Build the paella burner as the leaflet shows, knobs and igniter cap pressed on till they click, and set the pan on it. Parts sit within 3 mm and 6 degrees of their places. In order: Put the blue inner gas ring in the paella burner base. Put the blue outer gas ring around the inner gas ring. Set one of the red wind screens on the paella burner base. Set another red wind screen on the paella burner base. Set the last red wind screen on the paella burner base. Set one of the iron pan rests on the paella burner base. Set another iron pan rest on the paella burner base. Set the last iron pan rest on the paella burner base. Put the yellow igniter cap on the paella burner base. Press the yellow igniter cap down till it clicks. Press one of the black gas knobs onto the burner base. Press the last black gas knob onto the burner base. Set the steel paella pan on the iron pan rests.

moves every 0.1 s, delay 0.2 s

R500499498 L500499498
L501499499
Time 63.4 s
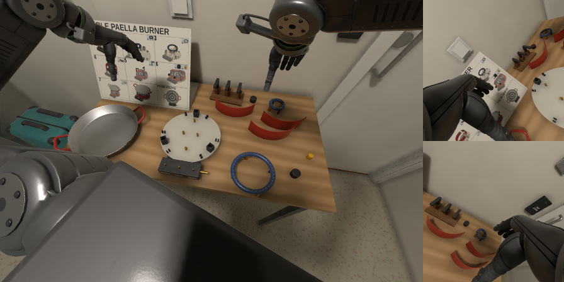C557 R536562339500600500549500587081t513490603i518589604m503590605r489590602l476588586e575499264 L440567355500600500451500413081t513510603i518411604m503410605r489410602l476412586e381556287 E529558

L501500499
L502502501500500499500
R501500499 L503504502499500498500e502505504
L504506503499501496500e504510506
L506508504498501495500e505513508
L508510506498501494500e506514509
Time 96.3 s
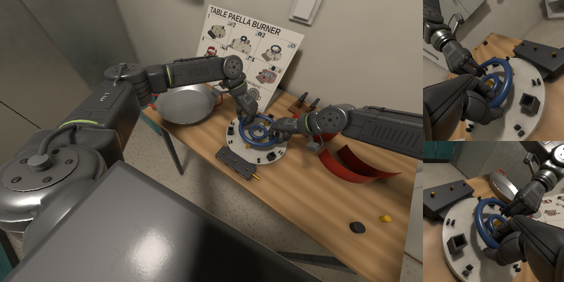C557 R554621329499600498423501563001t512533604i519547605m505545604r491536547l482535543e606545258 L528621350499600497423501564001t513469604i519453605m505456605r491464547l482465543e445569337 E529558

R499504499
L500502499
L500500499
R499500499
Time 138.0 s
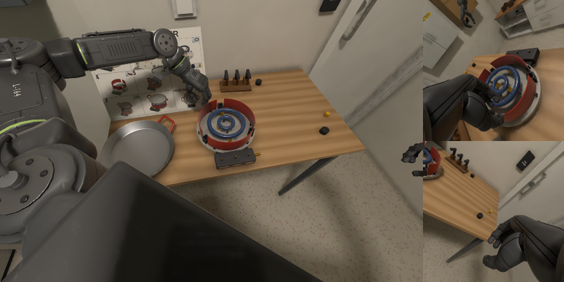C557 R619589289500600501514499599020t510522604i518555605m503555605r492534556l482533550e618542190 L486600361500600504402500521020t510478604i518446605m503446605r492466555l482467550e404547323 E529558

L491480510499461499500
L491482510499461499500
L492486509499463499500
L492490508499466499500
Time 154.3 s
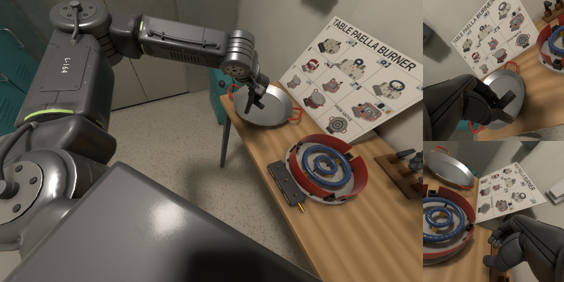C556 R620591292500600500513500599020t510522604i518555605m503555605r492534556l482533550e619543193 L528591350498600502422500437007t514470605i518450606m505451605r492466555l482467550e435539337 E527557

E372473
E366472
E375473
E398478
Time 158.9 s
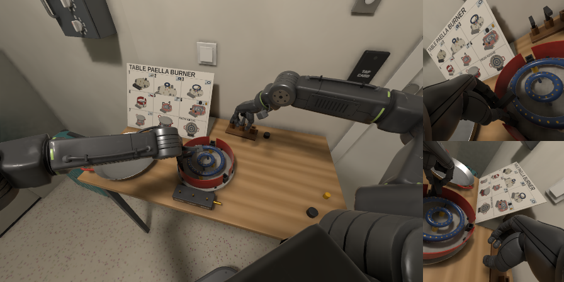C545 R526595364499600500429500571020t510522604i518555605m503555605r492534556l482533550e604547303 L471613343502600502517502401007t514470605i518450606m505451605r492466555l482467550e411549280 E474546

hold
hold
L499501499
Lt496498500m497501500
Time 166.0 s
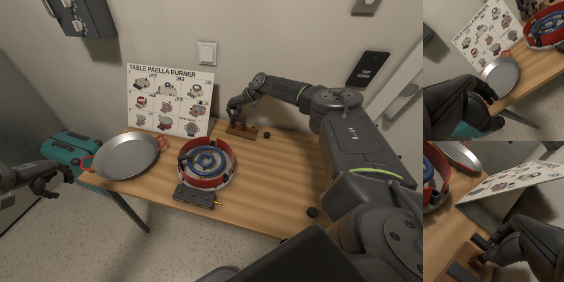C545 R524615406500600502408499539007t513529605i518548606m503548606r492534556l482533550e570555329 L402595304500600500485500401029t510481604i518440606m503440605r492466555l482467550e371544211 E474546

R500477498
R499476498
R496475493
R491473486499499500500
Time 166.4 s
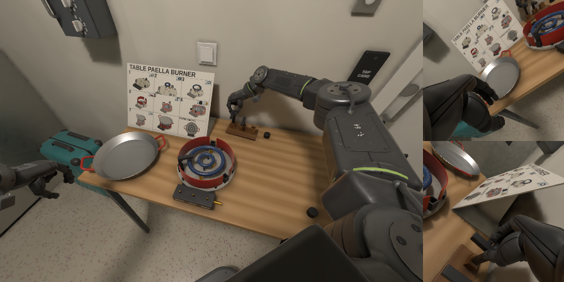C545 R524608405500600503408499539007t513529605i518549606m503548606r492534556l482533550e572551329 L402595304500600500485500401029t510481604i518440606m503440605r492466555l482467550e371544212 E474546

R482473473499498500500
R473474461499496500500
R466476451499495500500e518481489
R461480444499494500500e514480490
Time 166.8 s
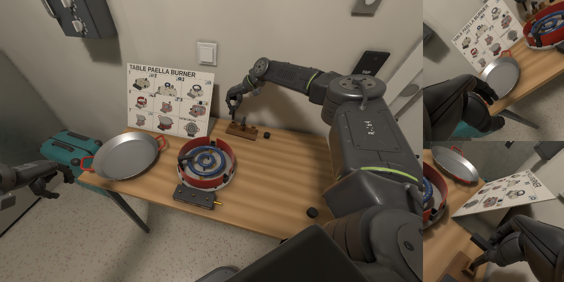C545 R520600400500600502407499538007t513529605i518549606m503548606r492534556l482533550e577546326 L402595304500600500485500401029t510481604i518440606m503440605r492466555l482467550e371544211 E474546

R458487440499494500500
R458494440498494500500
R465507450498495500500
R474519463499496500500
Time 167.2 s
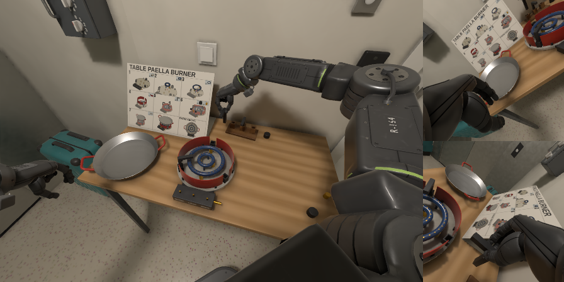C545 R506593380500600502405500531007t513529605i518549606m503548606r492534556l482533550e581539323 L402595305500600500485500401029t510481604i518440606m503440605r492466555l482467550e371544212 E474546

R485527478499497500500
R493528488
R498519495
hold
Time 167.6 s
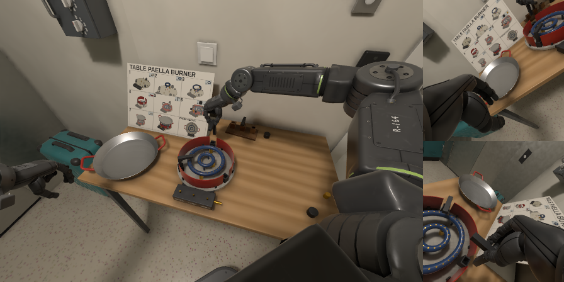C545 R499600371501600501404500528007t513529605i518549606m503548606r492534556l482533550e580541324 L402595305500600500485500401029t510481604i518440606m503440605r492466555l482467550e371544212 E474546

hold
hold
hold
R502500499499499502500
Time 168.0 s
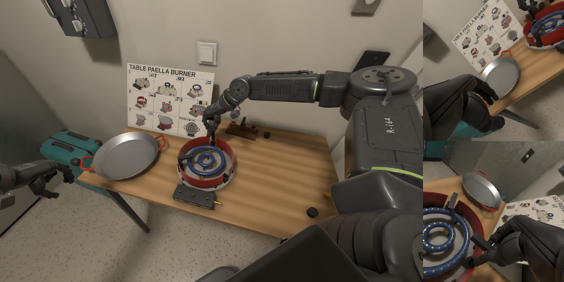C545 R499603371500600500404500528007t513529605i518549606m503548606r492534556l482533550e580542324 L402595305500600500485500401029t510481604i518440606m503440605r492466555l482467550e371544212 E474546

R503501499498497504500
R503502499498496505500
R502502499498496505500
R502503499
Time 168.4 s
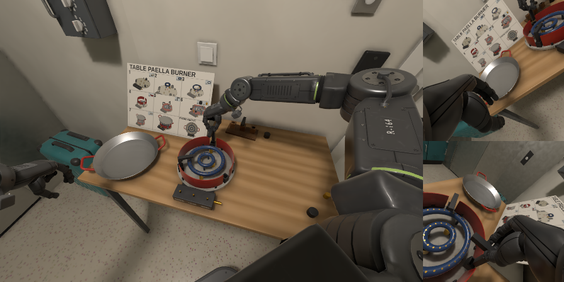C545 R499604371496600498403497524007t513529605i518549606m503548606r492534556l482533550e581544324 L402595305500600500485500401029t510481604i518440606m503440605r492466555l482467550e371544212 E474546

R501505499
R501506499
R500506499e498500501
R500506499e498500501
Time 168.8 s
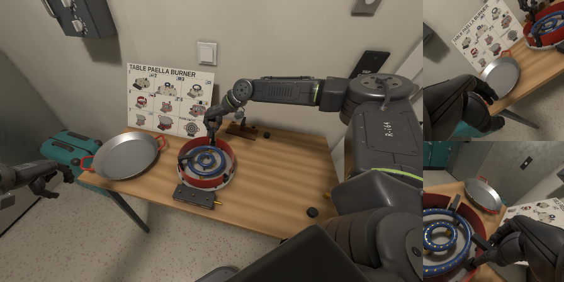C545 R499606371494600497403495523007t513529605i518549606m503548606r492534556l482533550e581546324 L402595305500600500485500401029t510481604i518440606m503440605r492466555l482467550e371544212 E474546

R500507499e498501501
R500509499e497504502
R501510499e497504502
R501512499e497505502
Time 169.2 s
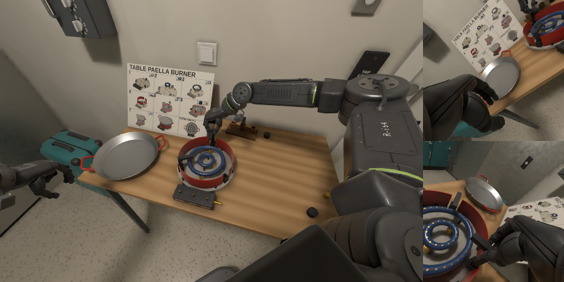C545 R499609371494600497403495523007t513529605i518549606m503548606r492534556l482533550e581546324 L402595305500600500485500401029t510481604i518440606m503440605r492466555l482467550e371544212 E474546

R500512499e497505502
R500511499e497506502
R500509499e497505502
Re498502501
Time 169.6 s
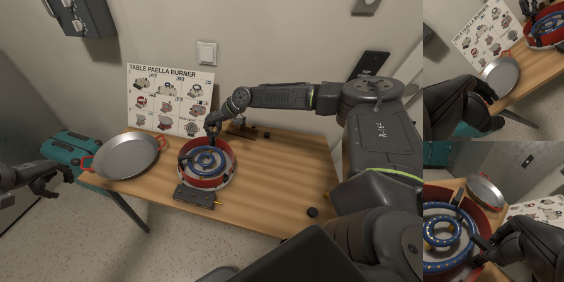C545 R499613371494600497403495523007t513529605i518549606m503548606r492534556l482533550e580548324 L402595305500600500485500401029t510481604i518440606m503440605r492466555l482467550e371544212 E474546

hold
hold
hold
Rt497494499i500507500m500507500
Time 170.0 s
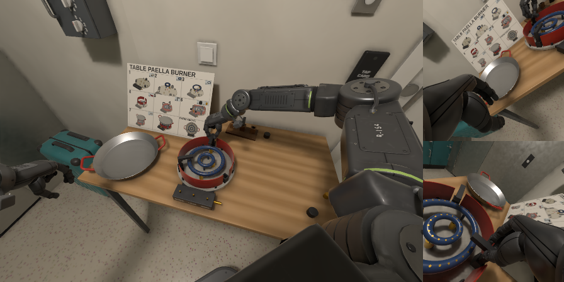C545 R499614371494600497403495523007t513529605i518549606m503548606r492534556l482533550e580548325 L402595305500600500485500401029t510481604i518440606m503440605r492466555l482467550e371544212 E474546

Rt496482498i500508500m500508499
Rt496482498i499508500m500508499
R500500499t497485499i500508500m500509499
Rt499499500i500504499m500505500
Rt500505501
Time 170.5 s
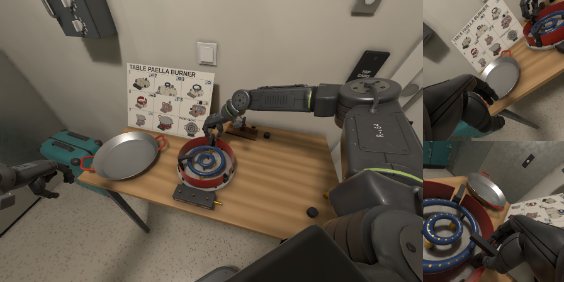C545 R499614371494600497403495523029t509514603i517556606m503556605r492534556l482533550e580548325 L402595305500600500485500401029t510481604i518440606m503440605r492466555l482467550e371544212 E474546

Rt501507501m500500501
Rt501505501
R501499499t500503500
hold
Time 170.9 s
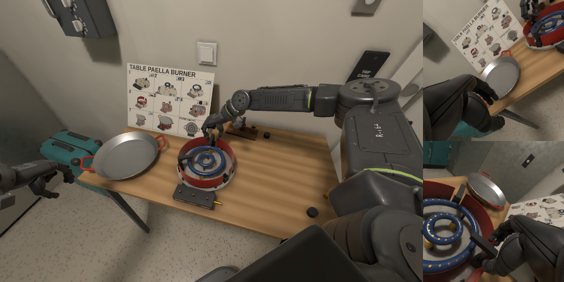C545 R499614371494600497403495523029t509518604i517559605m503559605r492534556l482533550e580548325 L402595305500600500485500401029t510481604i518440606m503440605r492466555l482467550e371544212 E474546

hold
hold
R500490499t503499501i502501500m502501500
R501479500
R506470504500501500500i502501500
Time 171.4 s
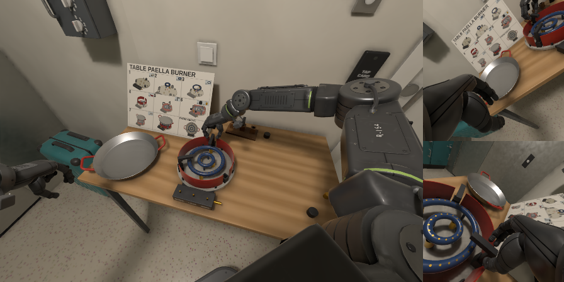C545 R499614371494600497403495523028t510519604i518559605m503559605r492534556l482533550e580548325 L402595305500600500485500401029t510481604i518440606m503440605r492466555l482467550e371544212 E474546

R514467509500502500500m501501500
R529471523501504499500e509492494
R544479535502506498500e509495494
R555489545502507497500e506499496
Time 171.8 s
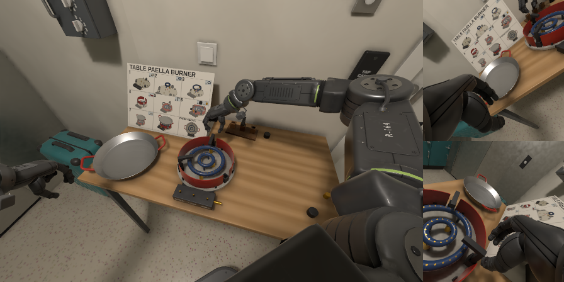C545 R503604374494600498403495525030t512518605i520560605m505561605r492534556l482533550e583545323 L402595305500600500485500401029t510481604i518440606m503440605r492466555l482467550e371544212 E474546

R561498550502508497500
R560505549502508497500
R557512545502508497500
R546517536502506497500
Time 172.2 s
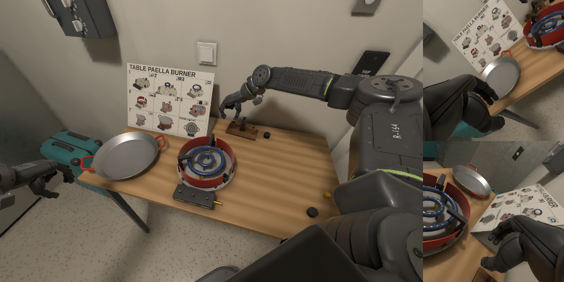C545 R525602392497600500406498534030t512518605i520560605m505561605r492534556l482533550e584546322 L402595305500600500485500401029t510481604i518440606m503440605r492466555l482467550e371544212 E474546

R534520527501504497500
R520515515501503498500
hold
hold
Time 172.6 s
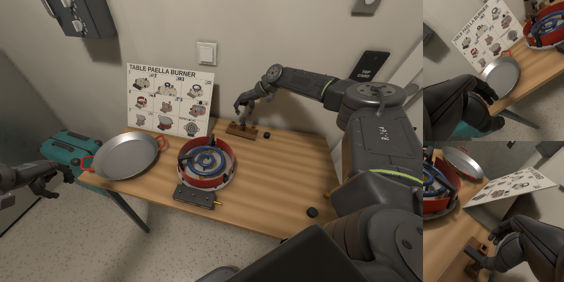C545 R535608400500600500408499539030t512518605i520560605m505561605r492534556l482533550e581550324 L402595304500600500485500401029t510481604i518440606m503440605r492466555l482467550e371544212 E474546

hold
R500500499
hold
R499503499
R499507499
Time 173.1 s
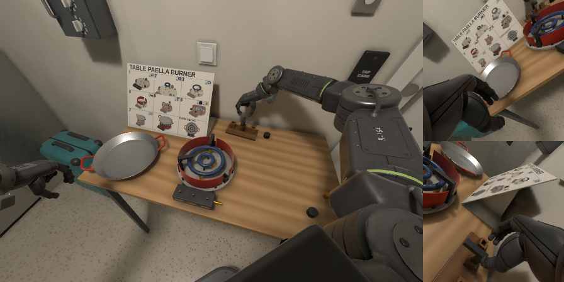C545 R536608401500600501408500539030t512518605i520560605m505561605r492534556l482533550e581551324 L402595305500600500485500401029t510481604i518440606m503440605r492466555l482467550e371544212 E474546

R499511499
R500514499
R500515499
R500514499e495505503
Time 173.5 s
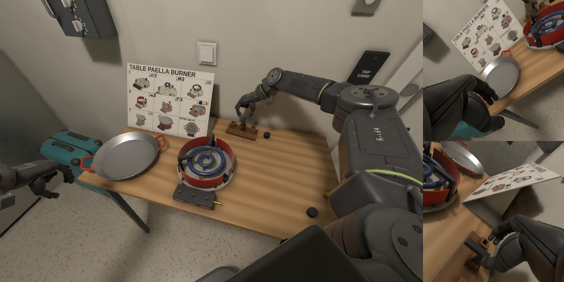C545 R536611401500600501408500539030t512518605i520560605m505561605r492534556l482533550e580552324 L402595305500600500485500401029t510481604i518440606m503440605r492466555l482467550e371544212 E474546

R500510499e495503503
Re496502503
R500502498
hold
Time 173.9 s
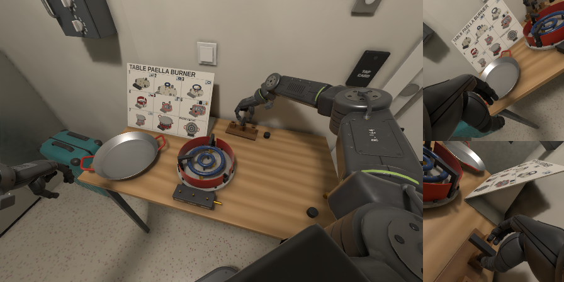C545 R536616401500600501408500539030t512518605i520560605m505561605r492534556l482533550e579553325 L402595304500600500485500401029t510481604i518440606m503440605r492466555l482467550e371544212 E474546

hold
R500499499
Rt501508500i498494500m498494500
Rt502513500i498493501m498491501
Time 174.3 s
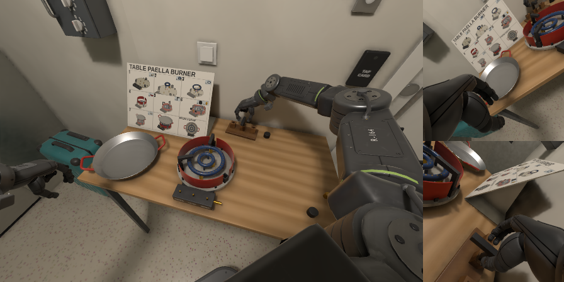C545 R536616401500600501408500539030t512518605i520560605m505561605r492534556l482533550e580553325 L402595305500600500485500401029t510481604i518440606m503440605r492466555l482467550e371544212 E474546

Ri499492501m498491501
Ri499492500m500491500
Rt500504499
Rt500505498m500495498
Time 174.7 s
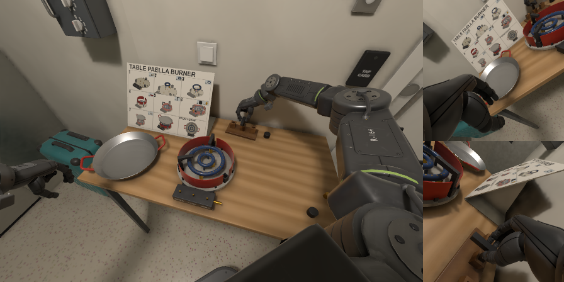C545 R536616401500600501408500539010t514529605i518552606m503552607r492534556l482533550e580553325 L402595305500600500485500401029t510481604i518440606m503440605r492466555l482467550e371544212 E474546

Rt500507497i500495498m500495497
Rt500509496i500494498
Rt500510496
Rt500512496
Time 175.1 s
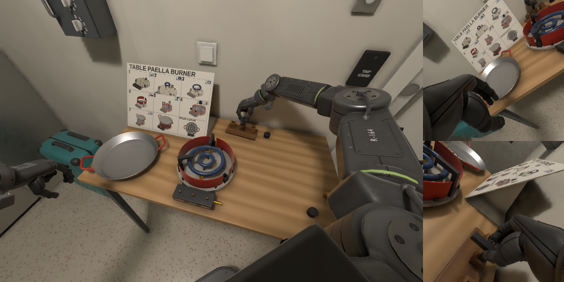C545 R536616401500600501408500539008t514529604i518549606m503549606r492534556l482533550e580553325 L402595304500600500485500401029t510481604i518440606m503440605r492466555l482467550e371544211 E474546

Rt499515496
Rt499517496
hold
hold
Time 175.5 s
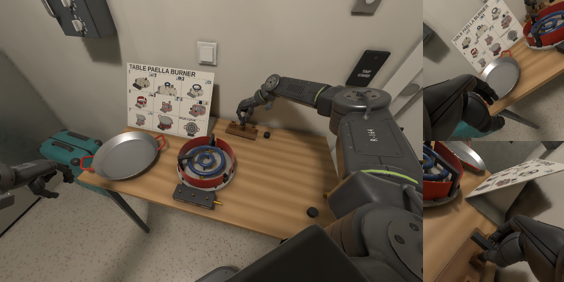C545 R536616401500600501408500539007t513531605i518550606m503551606r492534556l482533550e580553325 L402595304500600500485500401029t510481604i518440606m503440605r492466555l482467550e371544212 E474546

Rt497500499
Rt497500498
Rt497500497
R499499499t498505496
Rt500509497
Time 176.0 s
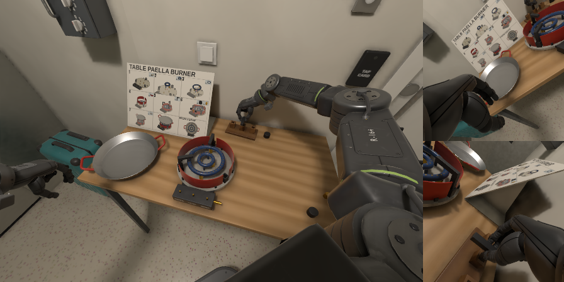C545 R536616401500600501408500539009t511527605i518548605m503549605r492534556l482533550e580553325 L402595305500600500485500401029t510481604i518440606m503440605r492466555l482467550e371544212 E474546

Rt501513497
hold
hold
hold
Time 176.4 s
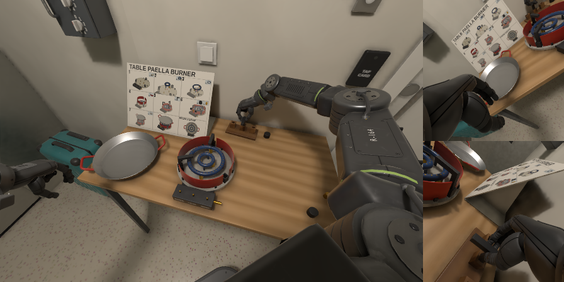C545 R536616401500600501408500539008t511528604i518548605m503549605r492534556l482533550e579553325 L402595304500600500485500401029t510481604i518440606m503440605r492466555l482467550e371544212 E474546

R500491499
R500484499
R500479498
R499478498m500495498
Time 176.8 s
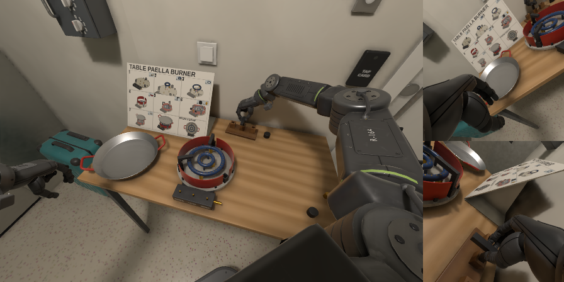C545 R536614401500600501408500539008t511529604i518549606m503550605r492534556l482533550e580553325 L402595304500600500485500401029t510481604i518440606m503440605r492466555l482467550e371544211 E474546

R500477498
R499476498
R493476494500504500500
R485476489500509500500e508483495
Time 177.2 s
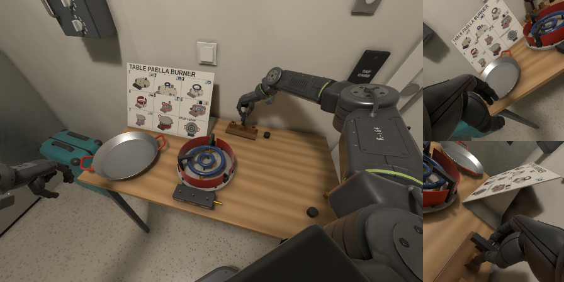C545 R536607401500600502408500539008t511529604i518549606m503550605r492534556l482533550e581550324 L402595304500600500485500401029t510481604i518440606m503440605r492466555l482467550e371544212 E474546

R472480481500517499500e511477491
R461485474500524499500e509477492
R456494470500527500500e505483495
R457502471500526501500e499489499
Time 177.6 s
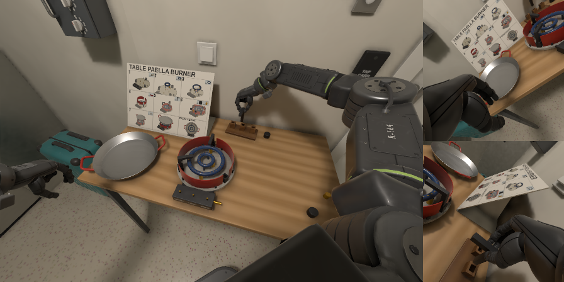C545 R530601397502600501414501551008t511529604i518549606m503550605r492534556l482533550e584544321 L402595304500600500485500401029t510481604i518440606m503440605r492466555l482467550e371544211 E474546

R466509477500520502500e496497502
R476513483500514502500e494502504
R486510490500508502500e496503503
R494506495e498504502
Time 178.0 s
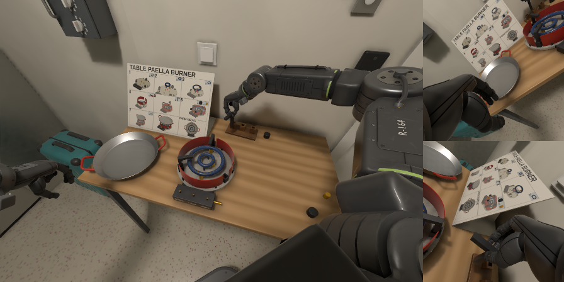C545 R517602389502600501431501572008t511529604i518549606m503550605r492534556l482533550e584541321 L402595305500600500485500401029t510481604i518440606m503440605r492466555l482467550e371544212 E474546

hold
R500500499500501500500
hold
hold
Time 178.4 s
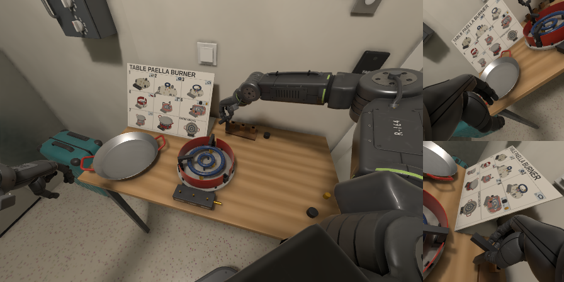C545 R514605387501600501435500576008t511529604i518549606m503550605r492534556l482533550e584542322 L402595304500600500485500401029t510481604i518440606m503440605r492466555l482467550e371544212 E474546

hold
B499502497
R501499499501500500500 B497507487
R500498498 B495514473
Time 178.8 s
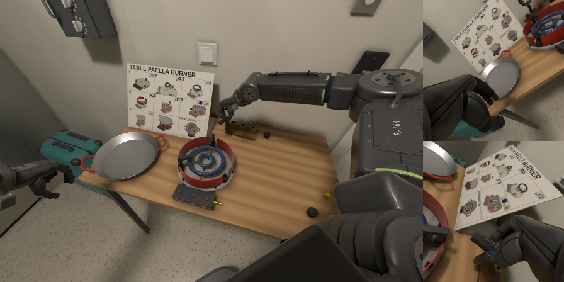C545 R514605387501600501435500576008t511529604i518549606m503550605r492534556l482533550e584542322 L402595304500600500485500401029t510481604i518440606m503440605r492466555l482467550e371544211 E474546

B492522459
B490529448
B488534439
B488537432
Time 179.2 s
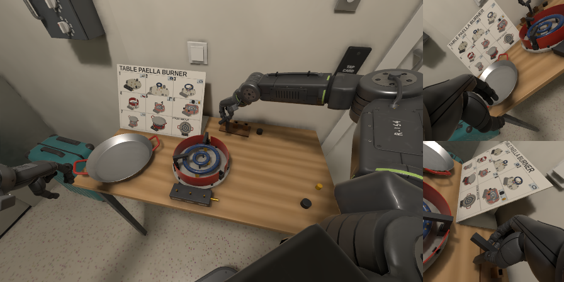C545 R514605387501600501435499576008t511529604i518549606m503550605r492534556l482533550e585542318 L401595304500600500485500401029t510481604i518440606m503440605r492466555l482467550e369544212 E474546

B487539428
B487539428
B488537431
B489534436
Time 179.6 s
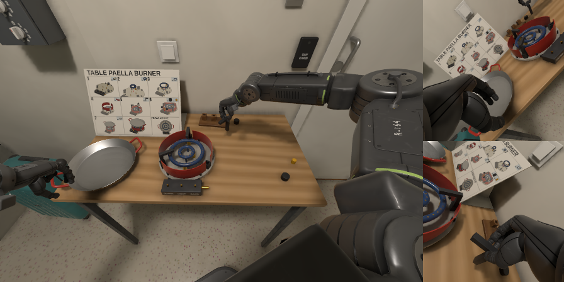C545 R514605387501600502435499576008t511529604i518549606m503550605r492534556l482533550e585542318 L402595305500600500485500401029t510481604i518440606m503440605r492466555l482467550e369544214 E474546

B490530444
B491524455
B494517468
B497509483
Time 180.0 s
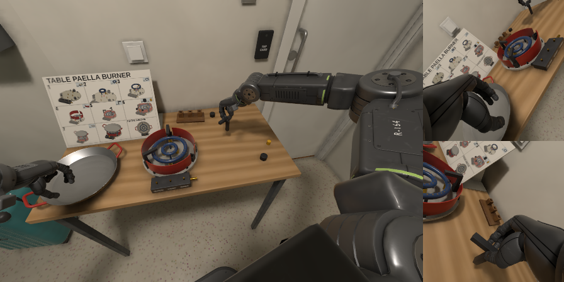C545 R514605388501600502435499576008t511529604i518549606m503550605r492534556l482533550e585542320 L402595305500600500485500401029t510481604i518440606m503440605r492466555l482467550e370544213 E474546

hold
hold
hold
hold
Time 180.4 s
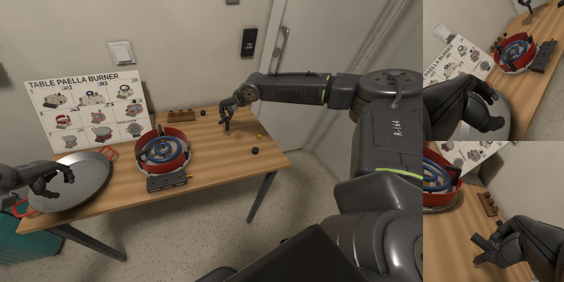C545 R514605387501600502435499576008t511529604i518549606m503550605r492534556l482533550e584542322 L402595305500600500485500401029t510481604i518440606m503440605r492466555l482467550e371544212 E474546

hold
hold
hold
hold
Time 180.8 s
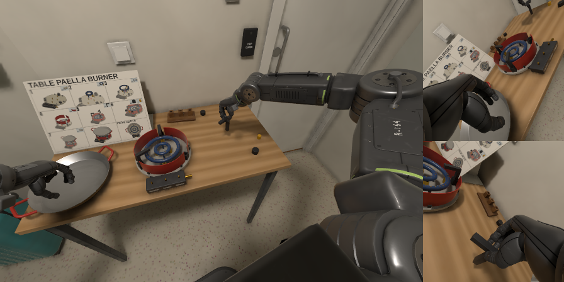C545 R514605387501600502435499576008t511529604i518549606m503550605r492534556l482533550e584542322 L402595305500600500485500401029t510481604i518440606m503440605r492466555l482467550e371544212 E474546

R496492496500503500500
R489484491500507500500
R478479484500514500500
R468478477500521501500
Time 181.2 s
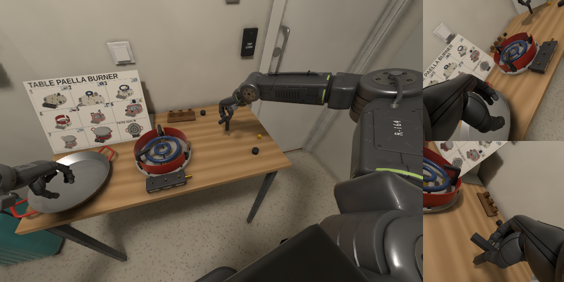C545 R512603386501600501437499578008t511529604i518549606m503550605r492534556l482533550e584541322 L402595304500600500485500401029t510481604i518440606m503440605r492466555l482467550e371544212 E474546

R456480470500528501500
R448482465501534501500e456479517
R442484461502537502500e440479520
R440486459502539502500e427472517
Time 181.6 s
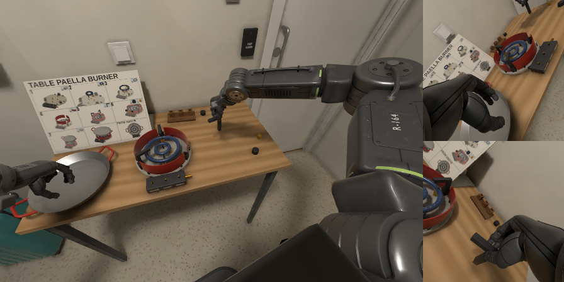C545 R499596378501600501462500593008t511529604i518549606m503550605r492534556l482533550e576536325 L402595305500600500485500401029t510481604i518440606m503440605r492466555l482467550e371544212 E474546

R439491458501539502500e413465510
R441497460501538501500e404464501
R451510466501532500500e410472494
R464522474501524500500e424485491
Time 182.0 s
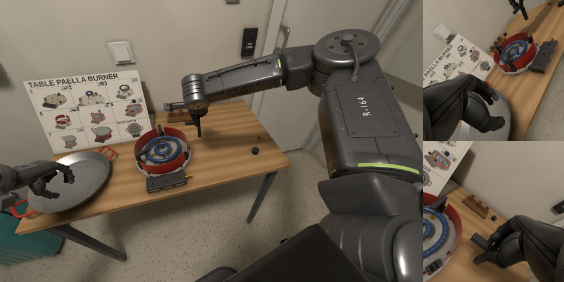C545 R479593365499600502506498600008t511529604i518549606m503550605r492534556l482533550e550526330 L402595304500600500485500401029t510481604i518440606m503440605r492466555l482467550e371544212 E474546

R480528485501515500500e446493491
R492528493e465498493
R499520498e481500496
hold
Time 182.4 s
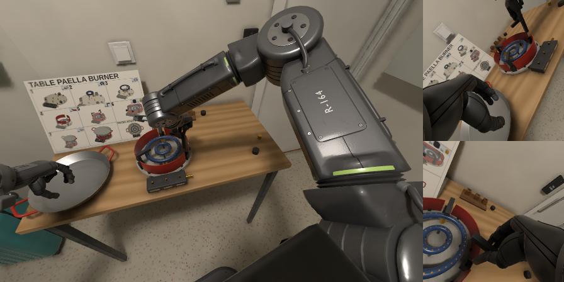C545 R470602359500600503528497596008t511529604i518549606m503550606r492534556l482533550e530521327 L402595305500600500485500401029t510481604i518440606m503440605r492466555l482467550e372544212 E474546

hold
hold
R501499499
hold
hold
